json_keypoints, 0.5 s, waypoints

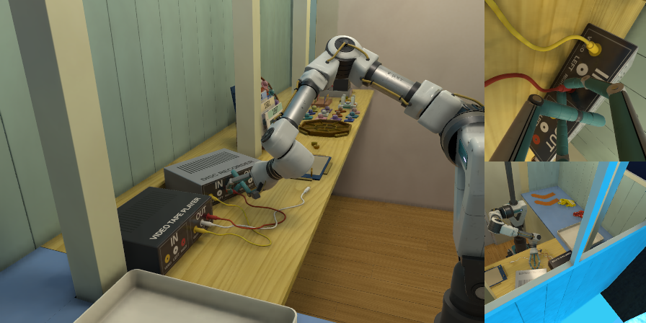R 670 -114 40, 76 -34 -56, 51 -23 83, 34, tips 0 52 156, 9 -1 199, -10 -1 199. Camera 237 888 553, 35 -87 -36, -93 -36 -3
{"arm": {"points": [579.4, -73.2, 107.9, 656.1, -107.4, 18.0, 683.9, -120.0, 62.9], "thumb": [0.0, 51.8, 155.9], "index": [8.8, -1.2, 198.5], "middle": [-9.8, -1.4, 198.5]}}

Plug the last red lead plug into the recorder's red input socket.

{"arm": {"points": [585.8, -76.6, 108.7, 663.1, -111.1, 19.6, 690.0, -123.3, 63.4], "thumb": [0.0, 51.7, 156.6], "index": [-8.6, -1.4, 193.1], "middle": [6.9, -3.3, 193.1]}}
